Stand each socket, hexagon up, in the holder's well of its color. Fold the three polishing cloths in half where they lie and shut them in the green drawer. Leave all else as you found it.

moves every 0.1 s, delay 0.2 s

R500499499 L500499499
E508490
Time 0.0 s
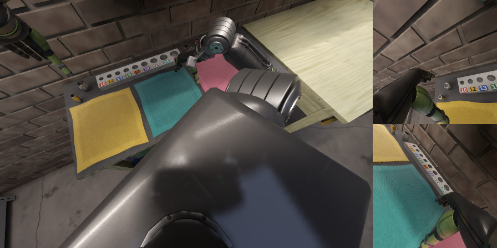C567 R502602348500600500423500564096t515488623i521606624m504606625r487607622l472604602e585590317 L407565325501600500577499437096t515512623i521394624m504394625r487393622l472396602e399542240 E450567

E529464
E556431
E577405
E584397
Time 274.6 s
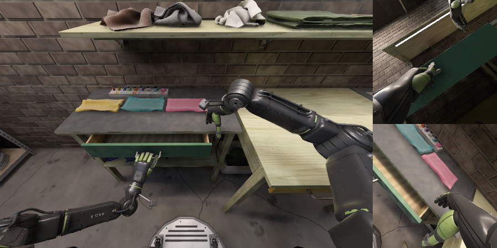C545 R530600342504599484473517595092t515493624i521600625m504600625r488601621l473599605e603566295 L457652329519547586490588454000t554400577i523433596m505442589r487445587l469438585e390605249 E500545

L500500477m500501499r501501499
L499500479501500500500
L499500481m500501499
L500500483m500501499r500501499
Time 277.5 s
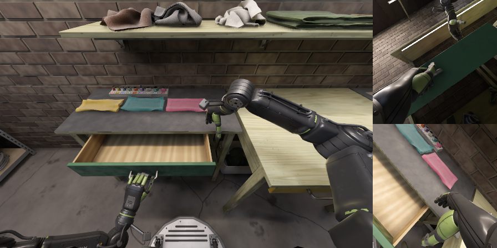C545 R530600342504599484473517595092t515493624i521600625m504600625r488601621l473599605e603566295 L457652304520549585489587452000t554400577i523433596m505445586r488447585l469439585e386602238 E500545

L500499490
L499500490
L499500489
L499499488
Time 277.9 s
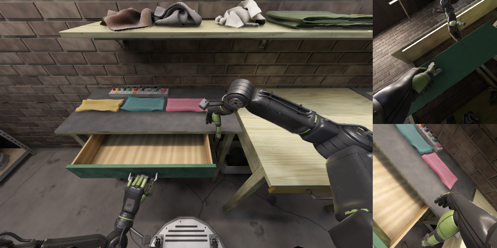C545 R530600342504599484473517595092t515493624i521600625m504600625r488601621l473599605e603566295 L457652302520549585489587452000t554400577i523433596m505445586r488447585l469439585e386602237 E500545

L499499489
L499499489
L499499489
L499500489
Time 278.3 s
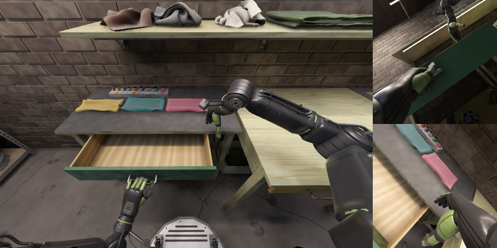C545 R530600342504599484473517595092t515493624i521600625m504600625r488601621l473599605e603566295 L457652299520549585489587452000t554400577i523433596m505445586r488447585l469439585e385602236 E500545

L499500489
L499499489
L499499489
L499499490
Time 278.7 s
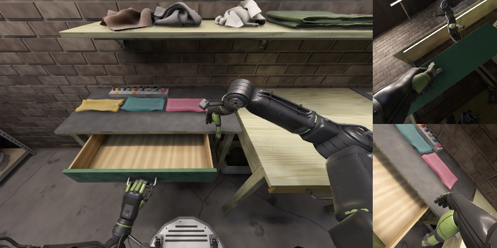C545 R530600342504599484473517595092t515493624i521600625m504600625r488601621l473599605e603566295 L457652297520549585489587452000t554400577i523433596m505445586r488447585l469439585e385602235 E500545

L499499490
L499499489
L499499489
L499499489
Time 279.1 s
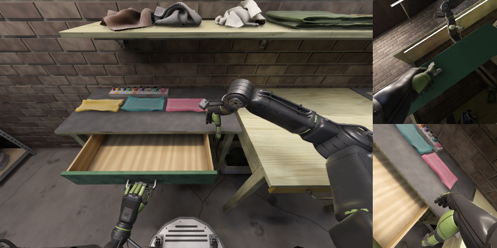C545 R530600342504599484473517595092t515493624i521600625m504600625r488601621l473599605e603566295 L457652294520549585489587452000t554400577i523433596m505445586r488447585l469439585e385602234 E500545

L499500489
L499499489
L499499489
L499499489
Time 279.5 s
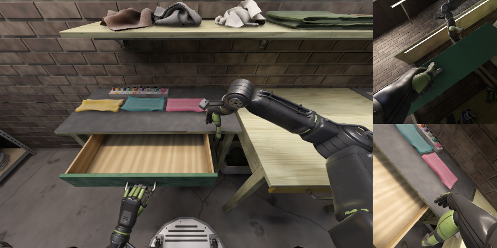C545 R530600342504599484473517595092t515493624i521600625m504600625r488601621l473599605e603566295 L457652292520549585489587452000t554400577i523433596m505445586r488447585l469439585e385602233 E500545

L499499489
L499499489
L499499489
L499499489
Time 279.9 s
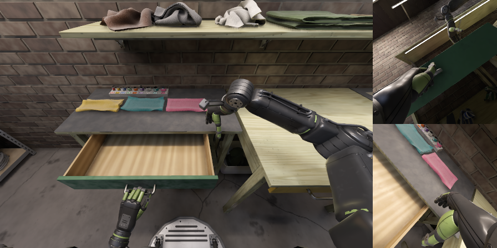C545 R530600342504599484473517595092t515493624i521600625m504600625r488601621l473599605e603566295 L457652289520549585489587452000t554400578i523433596m505445586r488447585l469439585e385602232 E500545

L499499489
L499499489
L499499490
L499499490
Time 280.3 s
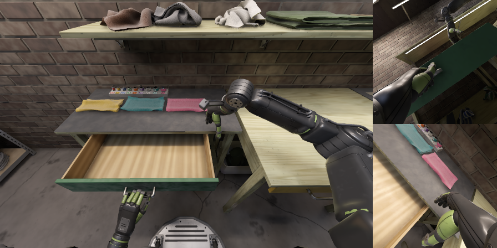C545 R530600342504599484473517595092t515493624i521600625m504600625r488601621l473599605e603566295 L457652287520549585489587452000t554400577i523433596m505445586r488447585l469439585e385602231 E500545

L499499489
L499499489
L498499489
L498499489
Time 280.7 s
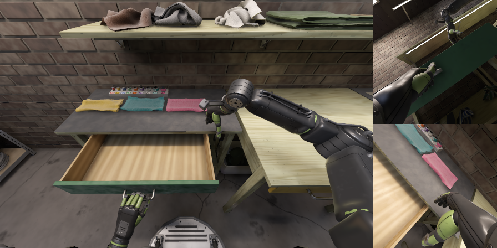C545 R530600342504599484473517595092t515493624i521600625m504600625r488601621l473599605e603566295 L457652284520549585489587452000t554400577i523433596m505445586r488447585l469439585e385602230 E500545

L499499489
L499499489
L499499489
L499499489
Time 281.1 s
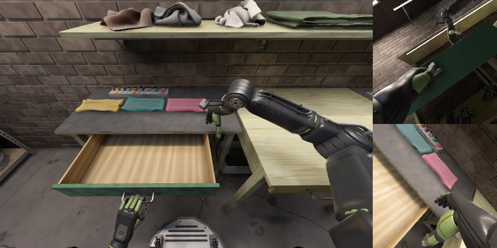C545 R530600342504599484473517595092t515493624i521600625m504600625r488601621l473599605e603566295 L457652282520549585489587452000t554400577i523433596m505445586r488447585l469439585e385602229 E500545

L499499489
L499499489
L499499491
hold
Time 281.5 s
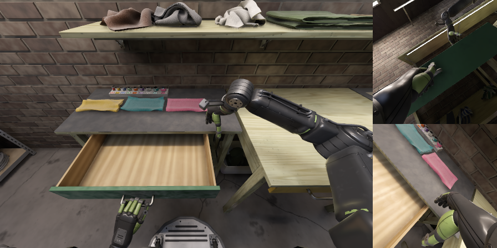C545 R530600342504599484473517595092t515493624i521600625m504600625r488601621l473599605e603566295 L457652279520549585489587452000t554400577i523433596m505445586r488447585l469439585e385602228 E500545

hold
L499499496
L499499497t503501501i500498502m500497505r500497506l500498502
Lt507503502i500494504m500488516r500486515l499496504
Lt508504502i500491506m500474523r499478518l499494505
Lt507504501i500492504m500480516r499484511l499495504
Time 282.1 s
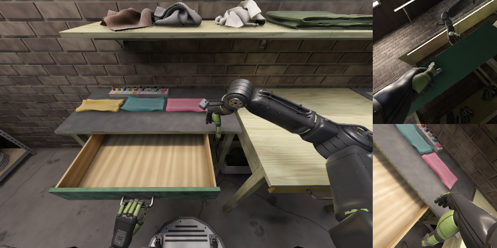C545 R530600342504599484473517595092t515493624i521600625m504600625r488601621l473599605e603566295 L457652279520549585489587452000t556400578i523432597m505444589r488445589l470438586e385602228 E500545

Li501491503r499489505l499495503
Li501491504m500492503r499494502
Lm500494502l500499500
Li500499501
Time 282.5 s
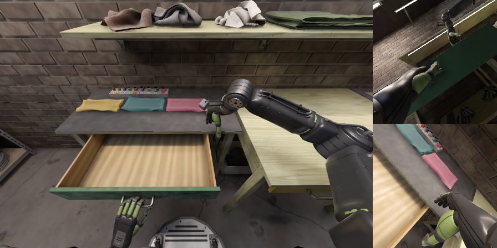C545 R530600342505599484473517595092t515493624i521600625m504600625r488601621l473599605e603566295 L457652278520548585489588453000t564405579i523421603m505422609r487425604l468431591e385602228 E500545

Li500502499
L500500501m500498501
Li500502500
hold
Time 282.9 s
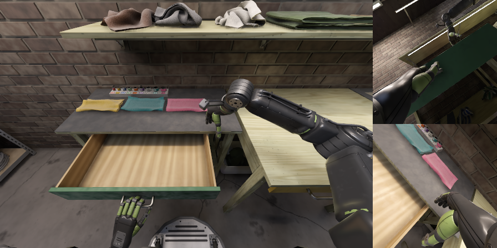C545 R530600342505599484473517595092t515493624i521600625m504600625r488601621l473599605e603566295 L457652278520548586489588453000t564405579i523418605m505417611r487422605l468431591e385602228 E500545

Lm499498500
Ll500501500
hold
L501498502500500500500
L501496503501500500500
L500494503502500499500
L500494504502500499500m500497501
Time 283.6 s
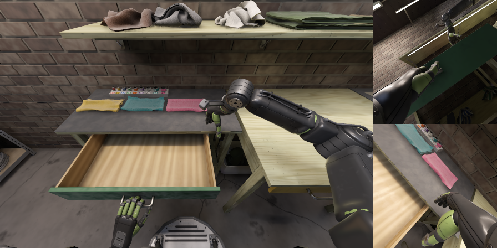C545 R530600342505599484473517595092t515493624i521600625m504600625r488601621l473599605e603566295 L457652278520547586489588454000t564405579i523420605m504417610r487422605l468432591e385602228 E500545

L500494504502501500500
L500493504502501500500e498498506
L501493505m500495502
L501493505501500499500
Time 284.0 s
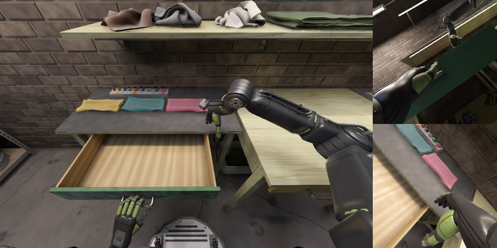C545 R530600342505599484473517595092t515493624i521600625m504600625r488601621l473599605e603566296 L457650279521544587489590457000t564405579i523420605m505418610r487422605l468432591e385602228 E500545

L501493504
L501493504m500493502
L500492504
L500492503m499493501
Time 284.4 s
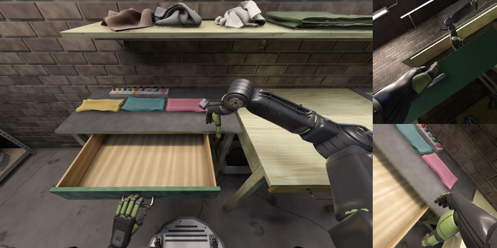C545 R530600342505599484473517595092t515493624i521600625m504600625r488601621l473599605e603566296 L457647279521542588490591459000t564405579i523420605m505418611r487422605l468432591e385602230 E500545

L501493503498500500500m499493501
L501493503
L500492503m499493501
L500493503
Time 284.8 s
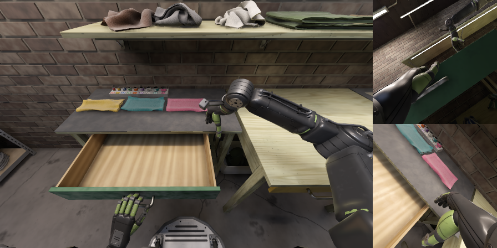C545 R530600343505599484473517595092t515493624i521600625m504600625r488601621l473599605e603566296 L457645279521543588490590458000t564405579i523420605m505417611r487422605l468432591e384600229 E500545

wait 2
L500498503m499495501
hold
Rt500501500i500499500m500499500r500499500 L500497503498500501500
L500489503497500501500
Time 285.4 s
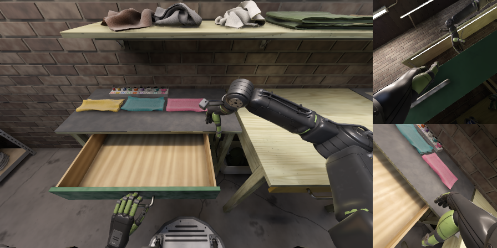C545 R530600342505599484473517595092t515493624i521600625m504600625r488601621l473599605e603566296 L457643279521543588490590458000t564405579i523420605m505415611r487422605l468432591e383599229 E500545

L500481502496500501500
L501477502495500501500
L501476501494501501500m499497501
L500476500495501501500
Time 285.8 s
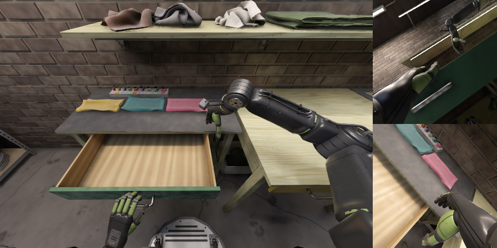C545 R530600343505599484473517595090t515494624i521599625m504599625r488601621l473599605e603566296 L457639279521545587489589456000t564405579i523420605m504414611r487422605l468432591e381596229 E500545

L500477501495501501500m501500500
L501482508496501501500m501503499
L501487518497502501500m501504499
L500491523497503501500
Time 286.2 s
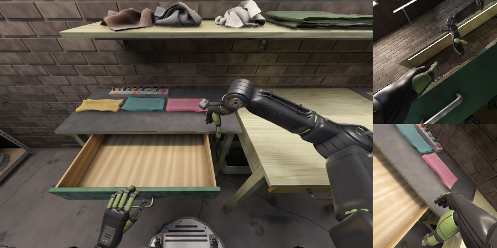C545 R530600342505599484473517595090t515494624i521599625m504599625r488600621l473599605e603566295 L457630279521552583487585449000t564405579i523420605m504412612r487422605l468432591e376588229 E500545

L500490526497503501500
L501490526497503501500
L501490526496503501500
L502490527496502501500
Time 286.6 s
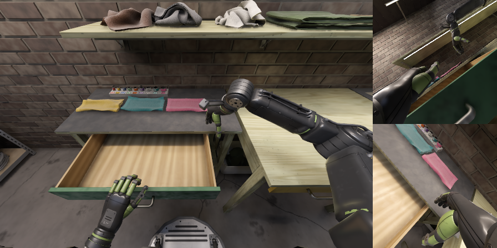C545 R530600342505599484473517595090t515494624i521599625m504599625r488600621l473599605e603566295 L457625288523557579484582446000t564405579i523420605m505415611r487422605l468432591e374582232 E500545

L504490529495501501500
L506490530495500502500
L507490531495500502500
L508490530494500502500e503502517
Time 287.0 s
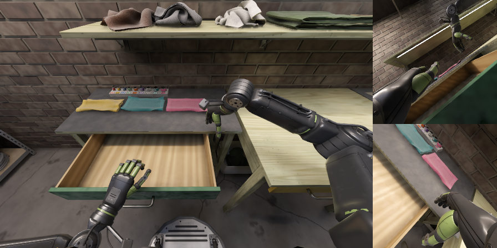C545 R530600342505599484473517595090t515494624i521599625m504599625r488600621l473599605e603566295 L457621300524562574481578441000t564405579i523420605m505415611r487422605l468432591e372579236 E500545

L507490530494500502500
L507490531494500502500
R500500500t500507500i500493500m500494500r500493500l500495502 L508490532493500503500
R500499504501500500500t500513500i500487500m500488500r500487500l500489504 L509487531492499503500
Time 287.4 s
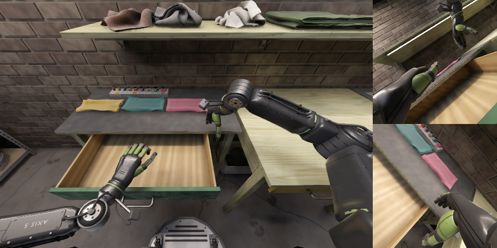C545 R530600342505599484473517595090t515494624i521599625m504599625r488600621l473599605e603566295 L461617316522570568478571433000t564405579i523420605m505415611r487422605l468432591e374580244 E500545

R499499509503500501500t500512500i500488500m500488500r500487500l500488503 L510486530491499503500
R499500512503500501500t500512500i500488500m500488500r500487500l499487501 L511486529490499503500e510497534
R498500513503500501500t500512500i500487500m500488500r500487500l499493499 L511486530490499503500
R498500514504500501500t500512500m500488500r500489500 L511487529490500504500
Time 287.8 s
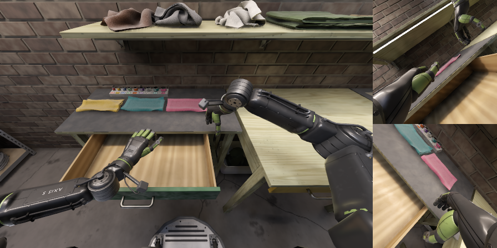C545 R530600344504599486472515595068t515505624i521588625m504589625r488589621l473586610e603566295 L464613328519578560476563426000t564405579i523420605m505415611r487422605l468432591e377582253 E500545

R498500515504500501500t500507500i500497500m500499500r500495500 L511487528490500503500
R498500516505500501500t500501500i500498500m500496500r500497500l500498500 L510487527490499503500
R498500517505500502500t500501500i500498500m500498500l500498500 L509488527491499503500
R498500518505500502500t501511498i500492499m500494499 L508491527492499503500
